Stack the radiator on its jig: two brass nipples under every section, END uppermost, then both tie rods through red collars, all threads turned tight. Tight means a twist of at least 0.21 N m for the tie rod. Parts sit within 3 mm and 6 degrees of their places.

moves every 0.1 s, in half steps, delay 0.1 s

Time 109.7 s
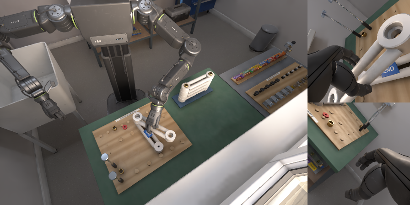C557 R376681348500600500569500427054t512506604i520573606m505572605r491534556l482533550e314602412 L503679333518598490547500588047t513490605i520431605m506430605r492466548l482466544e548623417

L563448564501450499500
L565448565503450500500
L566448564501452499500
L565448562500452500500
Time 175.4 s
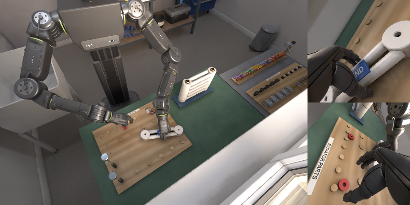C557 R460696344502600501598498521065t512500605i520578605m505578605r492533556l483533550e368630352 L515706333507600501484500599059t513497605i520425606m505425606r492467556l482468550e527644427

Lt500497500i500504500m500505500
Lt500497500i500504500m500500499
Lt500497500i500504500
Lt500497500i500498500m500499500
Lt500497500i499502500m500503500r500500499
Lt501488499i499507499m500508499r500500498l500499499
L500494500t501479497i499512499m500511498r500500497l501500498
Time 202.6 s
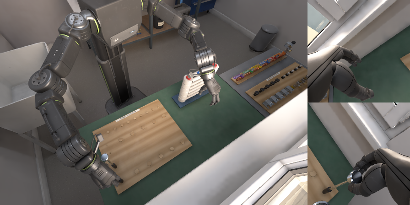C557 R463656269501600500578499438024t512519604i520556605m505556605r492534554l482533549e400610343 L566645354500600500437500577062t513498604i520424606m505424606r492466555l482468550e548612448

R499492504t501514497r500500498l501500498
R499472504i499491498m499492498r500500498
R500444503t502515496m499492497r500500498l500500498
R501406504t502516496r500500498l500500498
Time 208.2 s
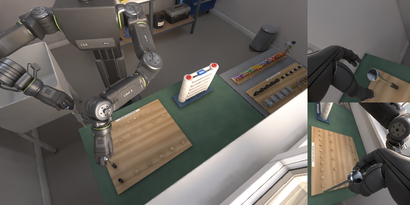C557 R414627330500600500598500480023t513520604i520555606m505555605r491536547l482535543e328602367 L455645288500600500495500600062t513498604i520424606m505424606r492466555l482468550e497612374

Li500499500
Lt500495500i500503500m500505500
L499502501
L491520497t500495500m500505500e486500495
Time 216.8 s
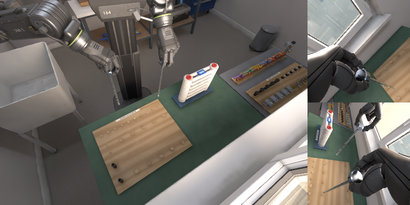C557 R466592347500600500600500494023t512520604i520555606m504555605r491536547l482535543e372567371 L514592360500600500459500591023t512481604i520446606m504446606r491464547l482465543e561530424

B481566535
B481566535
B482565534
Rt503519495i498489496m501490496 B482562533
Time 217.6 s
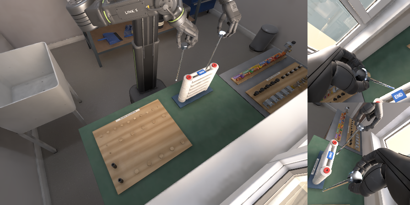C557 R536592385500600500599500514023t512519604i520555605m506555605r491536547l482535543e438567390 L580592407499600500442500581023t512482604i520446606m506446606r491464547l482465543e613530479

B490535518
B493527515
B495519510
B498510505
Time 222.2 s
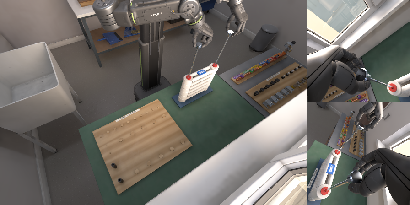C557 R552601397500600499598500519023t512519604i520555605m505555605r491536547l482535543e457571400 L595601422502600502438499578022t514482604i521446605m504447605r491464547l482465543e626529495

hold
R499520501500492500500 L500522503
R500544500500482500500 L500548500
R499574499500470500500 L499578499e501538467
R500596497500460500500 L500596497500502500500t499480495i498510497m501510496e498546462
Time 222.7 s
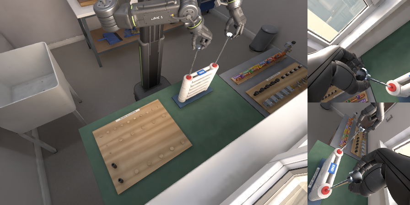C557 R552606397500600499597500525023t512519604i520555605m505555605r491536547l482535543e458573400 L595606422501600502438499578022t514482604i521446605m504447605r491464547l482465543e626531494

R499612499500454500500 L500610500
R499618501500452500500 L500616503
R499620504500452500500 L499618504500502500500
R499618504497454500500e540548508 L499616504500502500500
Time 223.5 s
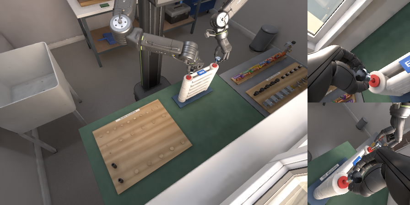C557 R552643396501600499573500568023t513519604i520555605m505555605r491536547l482535543e467589403 L595643421501600503439499579023t511482605i520447605m506446605r491464547l482465543e627555483

R497536503499496501500 L499534504497502500500e501534499
R497526503500498503500 L499526504496502501500e506534506
R499512501 L500512503494500503500e509522508
Le503516506
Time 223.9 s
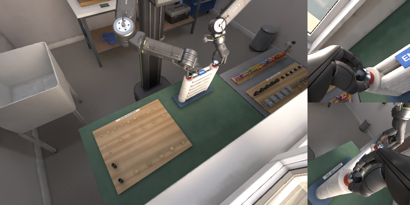C557 R552649397500600500571500571023t513519604i520555605m505555605r491536547l482535543e469592404 L595649421501600501439500580023t513482604i520447605m506447605r491464547l482465543e627561482

hold
L501500501500500500500
hold
hold
R499504501500528500500 L500500500500534500500e520514531
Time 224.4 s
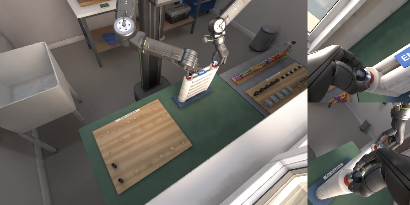C557 R552649397500600500570500571023t513519604i520555605m505554605r491536547l482535543e470592404 L595650421500600500439500579023t513482604i520446605m506447605r491464547l482465543e627563483

R499504501500556500500 L500500500500570500500e536522557
R499504501500576500500 L500500503499596501500
R497504503500582500500 L500498503499604501500e532498556
R497504503500584500500i498491498m500492498 L500498503499606501500e522488541
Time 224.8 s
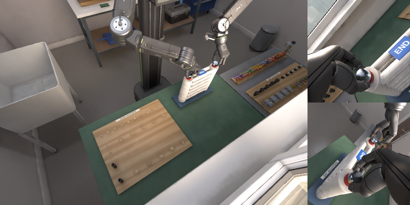C557 R552649397499600500585501552023t512519604i520555605m505555604r491536547l482535543e465592404 L595650421500600501466499594023t514482604i520446606m506447605r491464547l482465543e632565490

R497504503500580497500 L500498503499602501500t498480495e512478520
R499504504500564497500 L501498501496580501500
R499504504500544497500 L501498501496556501500e493468487
R500504503500532500500 L501498501496538501500
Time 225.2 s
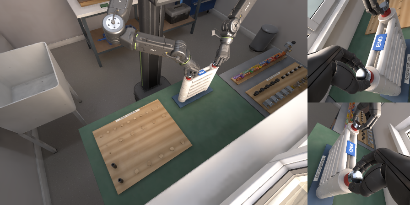C557 R552649396500600500600500509023t512520604i520555606m506555605r491536547l482535543e458590405 L595650421501600501523498597023t515481604i520445606m506447605r491464547l482465543e634562495

R500504503500526500500 L501498501499530501500e478458465
R500504503500524500500 L501498501500530500500e472448459
R500504503500522500500 L501498499500528500500e472460462
R499504501500522500500 L501498496499526499500
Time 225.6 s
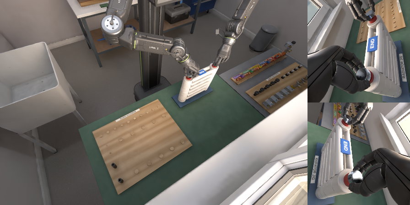C557 R552649397500600500600500492023t512520604i520555606m506555605r491536547l482535543e456592406 L595650422500600501543499590023t514481605i520445606m506446605r491464547l482465543e632555490

R499504504500530500500 L503498497497534497500t497481495
R500506503500544500500 L503498500499554499500
R500506503501558501500 L506498503499574501500
R500506500500570500500 L506498503499590501500
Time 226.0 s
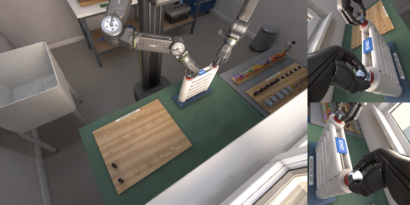C557 R552649397500600500597500476023t512520604i520555606m506556605r491536547l482535543e456594407 L595650421502600501561498580023t515482605i520446606m506447605r491464547l482465543e633561493

R499506501500578500500 L504498501497598503500
R499506501500582500500 L503498500499604501500
R500504503500584500500e537540516 L503498500500604503500e458536437
R500504500500578500500t504520494i498489497m499490496 L503498500500598503500t496482494e453516430
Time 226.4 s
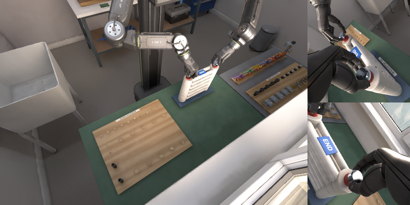C557 R552649397500600500579500438023t512520604i520556606m506556605r491536547l482535543e458600410 L595650422501600500593499537023t514480605i520445606m506446605r491464547l482465543e632576494

R503504503500570500500e548500491 L501498499499588501500
R501504504500558500500e553446462 L501498499499572501500
R499504501499538501500e540436458 L501498499500548500500
hold
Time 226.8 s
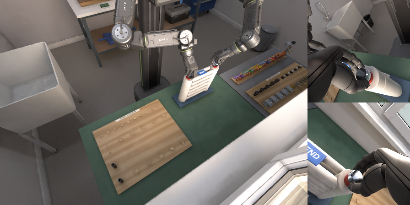C557 R553649397500600501547501412023t513520604i520556606m505555605r491536547l482535543e466601409 L595650422500600500599500485023t513480604i520445606m506445606r491464547l482465543e625578483

hold
R499504501500502500500
hold
R499506501t502518495i499490497m500492497 Lt498484496i499510497m499511496
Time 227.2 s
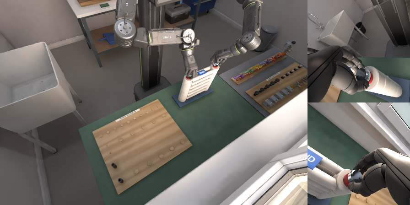C557 R552649397500600500540500408023t513520604i520556606m505555605r491536547l482535543e468595405 L595650422500600500597500475023t513480604i520445606m506445606r491464547l482465543e623579481

Rt501508498i499495499m500496499e501496499 L500498500t499493499i500505499m500505498
R497508500500498500500t500499500i500501500m500501500 L499500501499496499500t501500500i500499500m501500500
R499508499500466500500e480476492 L497500503499464499500t500501500m500499500
R497506500500422500500t500499500i500502500m500502500e453458488 L499500504500422500500t500501500i499498500m500498500e543488556
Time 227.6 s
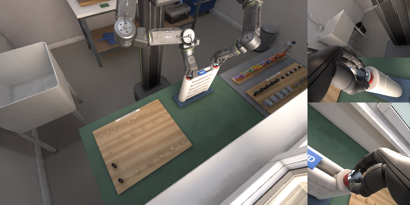C557 R552649397500600500540500408025t513519604i520556606m505555605r491536547l482535543e468595405 L595650422500600500597500475024t513482605i521445606m506445606r491464547l482465543e623578481

R497500500501384499500t500499500i500502500m500503500 L499500504500386500500t500502500i499498500m500498500
R496498504501366499500t500497500i500504500m500504500 L499498504500368500500t500503500i500496500m500496500e554466580
R497494503500374497500i500506500m500505500r500500503l500500502 L497496506499374501500t500503500i500494500m500494500r500501503l500500502
R499494501501394496500t499499500i500504499r500499503l500499503 L497494503497392503500t500501500l500501503e525440532
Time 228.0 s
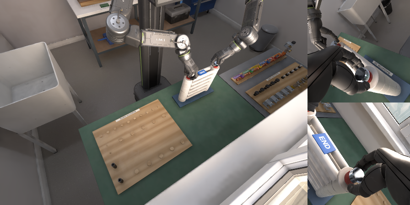C557 R552651397498600501582502443030t513517604i520559606m505559605r491536547l482535543e460587403 L595651422502600501596498529030t513484604i520441606m506442606r491464547l482465543e631575492

R500494497501410496500r500498506l501498505 L496496501497408503500t500499500i500498499r500501506l501502505
R501494496501422496500r500500503 L497498500497420503500r500501503l500501503
R501494496500438497500r500500503l500500502 L496496501499438504500m499500499l500500503e469398448
R500494500500452497500l500500501 L492496506500454506500r500500502
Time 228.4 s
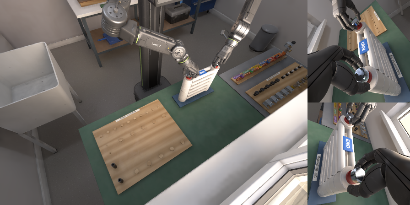C557 R552651397499600500600501498035t513515604i520563605m505562605r491534552l482533548e460578400 L595651421502600500563498578035t512485604i520437605m506437606r491466552l482467547e634562493

R499496501500460497500r500500502l500500502 L492496509501462504500l501500502
R500498506500462500500 L497500509501464501500
R503498506500464500500 L503498506500462500500r500500502
R501498504500464500500r500499501 L503498503499464499500
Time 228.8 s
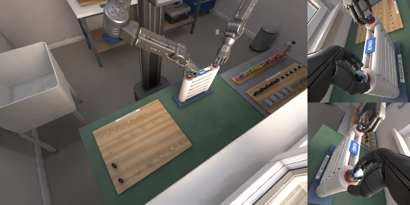C557 R552651396500600500597500524035t513515604i520563605m505562605r491535554l482533550e462578400 L594650422500600501541499591034t512484604i520437605m505437605r491466554l482467549e634561495

R499500501500464500500e520510500 L500500500499464499500
R497500500500450500500 L497500500500450500500
R499498501500418500500 L499500501500416500500
R500498503500386500500e588520501 L500500503500386500500e483568489
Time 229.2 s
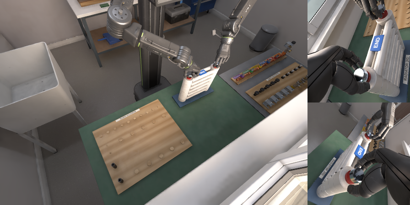C557 R552651396499600500589500546035t513515604i520563605m505562605r491534555l482533550e465580400 L595650422500600501519499598034t512484604i520437605m505437605r491466555l482467550e636569500

R500498506501368499500e617506502 L501500501499368499500
R501496504501382499500e616490504 L500498500497382497500
R500496503501424499500 L499498501497424497500
R499496501500464500500 L497498503500464497500
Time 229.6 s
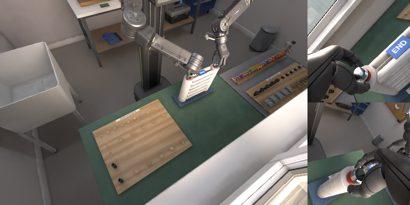C557 R552651396500600500541500591035t513515604i520563605m505562605r491534555l482533550e481581400 L595650422499600500453499588035t512484604i520437605m505437605r491466555l482467550e633580496

R496498501
hold
hold
hold
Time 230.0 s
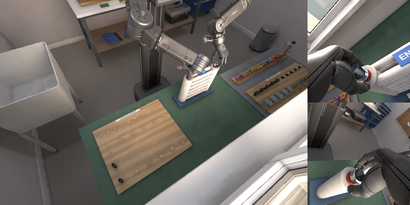C557 R552650396500600501526499597035t513515604i520563605m505562605r491534555l482533550e485581401 L595650422500600500439500579035t512484604i520437605m505437605r491466555l482467550e631582494

Rt500502500i500499500m500498500 Lt500498500i500501500m500502500
R500500503499502501500t500505500i500496500m500495500e506490500 L499500501500502500500t500495500i500504500m500504500
Re510486498 L499498501500504500500t500495500m500504500
R499498501500504500500t500504500i500496500m501500500 Lt500495500i500504500m500499500
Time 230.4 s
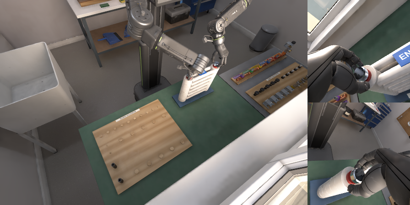C557 R552651396500600500526500597031t513517604i520562605m505561605r491534555l482533550e486580401 L595650422500600500440500580031t513482604i520439605m505438605r491466555l482467550e631582494

R499496501500504500500t500504500i500496500m500501500 L497498503500504500500t500496500i500499500m500499500
R497498500500512500500i500501500 L497500503500510500500t500496500
R497498503499548499500t500504500 L499500501500548500500t500496500
R497498503499590499500t500503499i500497499m500497499 L499498501499590501500t500497499i499503500m500503499e528466541
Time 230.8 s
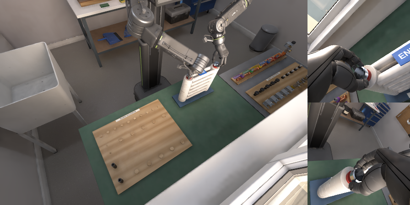C557 R552650396499600500529500596026t513522604i520560605m505561606r491534555l482533550e486579400 L595650422500600500442500582027t513477605i520439605m505438605r491466555l482467550e631581494

R497498503500622500500t501509498i499492499m500493498r500500498l501500498 L499498501499622501500t501490497i499507499m500506499r500500498l500500498
R497498503501630499500t502516495i499489498m500490497e411468495 L499496504499630501500t501482494i499510498m500509497e523428522
R499496501500608497500t502517495i499490498r500500497 L500494503497608503500m500509497r500500498
R499496501501582496500t501517494i499490497m500492497l501500498 L500494500496580501500t500483494i499508498m500510497r500500498l501500498
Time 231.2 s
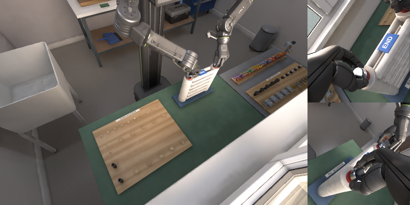C557 R552651396498600499578502563022t513524604i520558605m505558605r491534554l482533549e471576399 L595650422501600502498498600022t514475604i520442605m505439605r491466554l482467548e636574500

R499496501500560497500t500511496i499491498m500494498r500500498 L499494499497558503500r500500498
R499496501501550499500i498490498r500500498l500500498 L499494499499550501500r500500498l501499498
R499496501500548500500r500500498l500500498 L503494497497546500500i499506499r500500498l500500498e472430448
R499496501500550500500t501510497r500500498e514456497 L503494494497546497500e491488483
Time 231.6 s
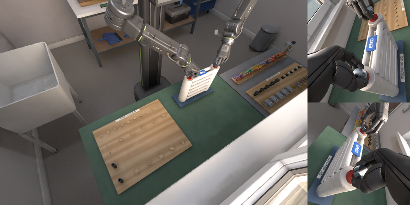C557 R552651396499600500597501525008t513531602i520554604m505550602r492533551l483533546e467569398 L595651422500600501540499592021t514476604i520444605m504440605r492466551l482467546e635563496

R497498503501554499500t501512497m500498500r500500498l500501498 L503494494497552497500t500482494r500500498l500500498e506542514
R499498504501560499500t501513496i499491498r500501498 L500494497499560499500
R501500504501564499500 L499496499499566501500t495481494m500506498r500499498e505572518
R503498500499570499500i499489497m500496499r500501499l500501499 L499496499500572503500
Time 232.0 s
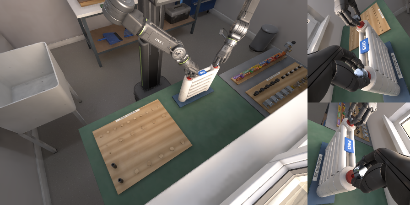C557 R552651397499600500600501495008t512531603i519554605m505550603r492534549l482534544e467565398 L595650422502600500565499576021t517476604i520444605m505441605r492466549l482466544e634565495

R500498497499592499500e483572512 L497496497500590503500
R499496496499614499500 L497496497500614500500
R499496496499632499500e538566509 L496496499499630501500t494482493i499506498r500499499l500499499e446536418
R500496497497630497500t503513495r500501499 L494496497500630503500
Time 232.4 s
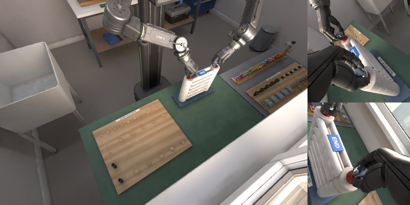C557 R552651397499600501585502448007t512531603i520553605m505549603r492535548l482535543e463577400 L596650422501600500594499535021t517476604i520444605m504441605r492465548l482466544e632575493

R500498497496594499500 L493494499500594503500e446506423
R497498500497552500500 L490494499501552501500
hold
Lt494482494i499505499m501508498r500499499
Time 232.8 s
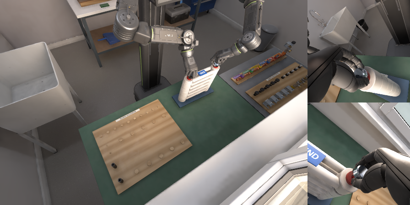C557 R552650396500600500541500409007t512531603i520552604m505548603r492535547l482535543e471584401 L596650422500600499597500477021t515476604i520444605m504441605r492465547l482465543e624577482

hold
hold
L496498501500500500500
hold
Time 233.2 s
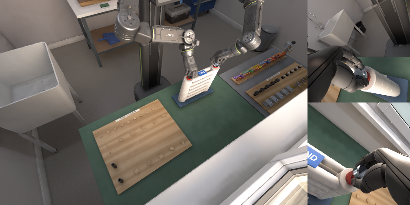C557 R552650397500600500539500408007t512531603i520552604m505548603r492535547l482535543e471585401 L596650422500600499597500475022t513477604i520444605m505441605r492464547l482465543e624577481

hold
hold
hold
L497498500500500500500
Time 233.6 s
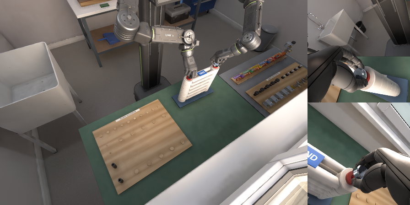C557 R552650397500600500539500408007t512531603i520552604m505548603r492535547l482535543e471585401 L596650422500600499597500475021t512476604i520444605m505440605r492464547l482465543e624577481

Lt499481494m500509497
hold
hold
R499498501500498500500t502509497i499494498 L493496502t499488497i499503499m500507498
R499500501t501502500i500499500m500499500 L492496503503500500500t500497500i500501500m500502500
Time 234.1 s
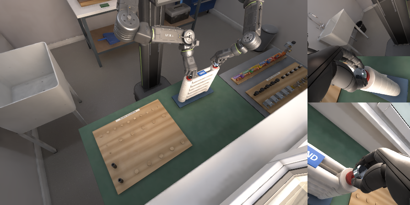C557 R552650396500600500539500408007t512531603i520552604m505548603r492535547l482535543e471585401 L596650422500600499597500475021t512475604i520444605m506439605r492464547l482465543e624577481

R499500501500496500500t500499500i500501500m500501500 L492496503503498500500t500501500i500499500m500499500
Rt500499500i500501500m500502500 Lt500501499i500498500m500498500
R499498501500496500500t500499500i500502500m500503500 L494496503501496499500t499501499i500498500m500497500
R499498501500496500500t500499500i500502500m500503500 Lt499501499i500497500m500497500
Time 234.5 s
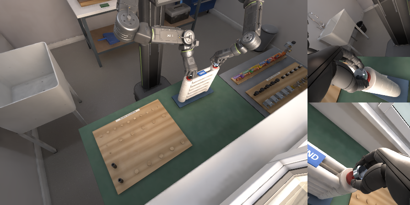C557 R552651396500600500541500409011t512528603i520554605m505550603r492535547l482535543e471585401 L596650422500600500597500476027t512479605i520443605m506438606r492464547l482465543e624577481

R499496501500496500500t500493500i500507500m500508501r500500501l500500501 L497498503500496500500t500504500i500496500m500497500r500501501l500500501
R499498501500496500500t501488500i500508500m500510501r500498503l500499503 L497498503500496500500t500505500m500499500r500502505l501502502
Rt501487500m500510501r500499505l500499502 L497498503500496500500t501504500m500502500r500501504l500501504
R500498503500490500500t501490500i500502500m500508501l501499504 L499498504500490500500t501501500i500499500r500502504l500501503
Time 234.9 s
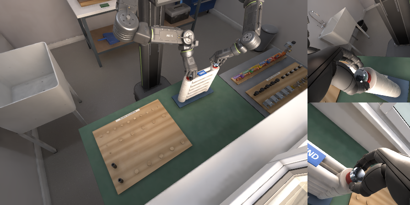C557 R552651396500600500543500410029t512519604i520561605m505559604r492534549l482534545e471584401 L595650422500600500598500479034t512484604i520439605m506435606r492465550l482467544e624577482

R500498503500452500500t500497501m500503501r500500502 L500500503500452500500r500501504
R497498503500410500500t500502501m500500501r500500502l500499503e452462495 L500500503500410500500r500500504l500500501e543486559
R497498503500380500500l500499502 L500498503500380500500l500500501
R496498504501370499500r500500502l500500502 L499496504499370501500l500500501e548456571
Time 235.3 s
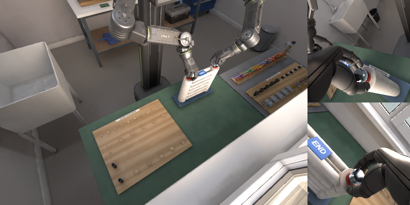C557 R552651396499600500569501428036t513514605i520562605m505564605r492534553l482533549e467582401 L596650421501600500599499510034t513484604i520438605m506437606r492466554l482467547e628576486

R497496503500386497500r500500502 L499496504499388501500r500500501l500500501
R499496499501410496500 L499496504497410503500l501500503
R499496499501428496500 L499496501499428504500e501432490
R499496496501436499500e545438491 L496498501500434503500m499501499
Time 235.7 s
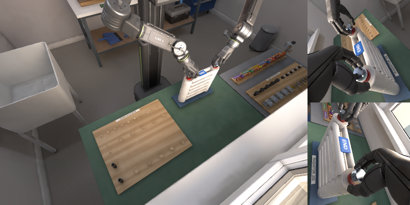C557 R552651397499600500599501483034t513516605i520562605m505563606r492534555l482533550e464571399 L596650422501600500574499567034t513484604i520438605m506436606r492466555l482467549e634568495

R501496496499448499500e532468495 L494498506500446503500m499502499e474414455
R501496499499458499500 L496496507501458501500e490464485
R500496503499466499500 L496496507500468503500m500501500e513524521
R499496507500470500500 L499496504500470500500e525548541
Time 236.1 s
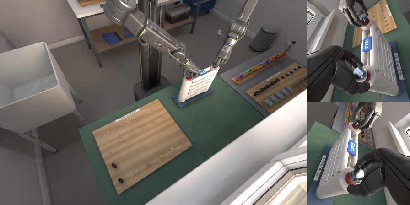C557 R552651396500600500599500513034t513516605i520562605m505563606r492534555l482533550e469563398 L595650422500600501551499586034t513484604i520438605m505437605r492466556l482467550e631555490

R500498506500472500500 L501498504499470499500m501501500
R500500506500472500500 L501500504499470499500
R499500501500472500500 L500500503500470500500m500503499
R499498501500472500500 L500500503500472500500
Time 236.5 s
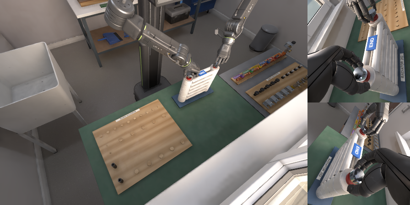C557 R552651396500600500595500530034t513516605i520562605m505563606r492534555l482533550e467569398 L595650422500600500535500594035t513484604i520438605m506435606r492466556l482467550e635563497

R499498501500472500500 L500500503500472500500m500504499
R499498504500472500500e516518501 L500500503500472500500
R500498506500446500500 L499500504500448500500m500504499
R499500504500412500500e558532503 L499500504501412499500e492558500
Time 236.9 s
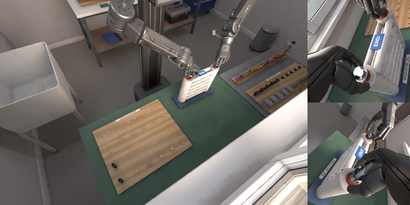C557 R552651396499600500589501546034t513516605i520562605m505563606r492534555l482533550e468573399 L595650422500600501518499598035t513484604i520437605m506436605r492466556l482467550e636569500

R500500503500382500500 L501500504501382499500m499505499
R503498503501370499500 L503500503499368499500i499500500e465554450
R501496504501396499500 L501500504497394497500i499501500m499506499
R501496504501438501500 L499498504497438497500
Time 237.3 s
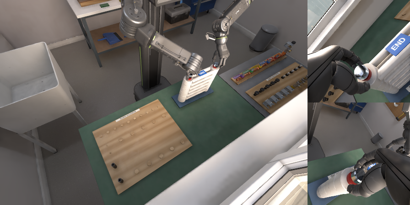C557 R552651396500600500543500590034t513516605i520562605m505563606r492534555l482533550e479578399 L595650422499600501455499589035t513484604i520436605m505438605r492466556l482467550e634579498

Li499502500
hold
Lm500501500
R497498503 Li500503500m500501500
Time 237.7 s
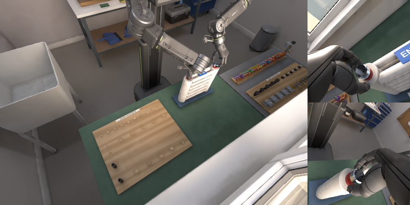C557 R552651396500600500526500597034t513516605i520562605m505563606r492534555l482533550e486579400 L596650422500600500439500580034t513484604i519436605m505439605r492466556l482467550e631581494

Rt500504500i500497501m500495500 Lt500496500i500501500m501500500
R497498503499502499500t500505500i500496501m500494500 Lt500495500
Rt500505500i500495500m500494500 L497498503500502500500m500499500
R499498501500504500500t500505500i500494500m500494500 L499498501500504500500t500496500
R499498501500504500500t499500500i500494500m500499500 Lt500496500i500501500
